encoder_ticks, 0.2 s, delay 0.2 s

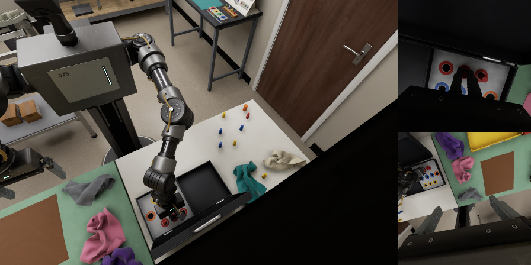R joints 143 8 -132 79 -73 57 148, 547 -175 1303, 0 0 -100, 0 -100 0, 110. L joints 87 4 -115 54 -60 -1 148, 690 120 888, 26 2 -97, 7 -100 0, 13. Torso joints 788. Base. Camera 880 98 1835, -47 28 -84, 45 89 5
3679,2142,540,2943,1215,2699,3736,110,3042,2093,744,2665,1366,2039,3735,13,788,0,0,2048

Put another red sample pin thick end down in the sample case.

3678,2141,540,2942,1215,2700,3735,110,3040,2092,743,2661,1368,2039,3733,32,788,0,0,2048
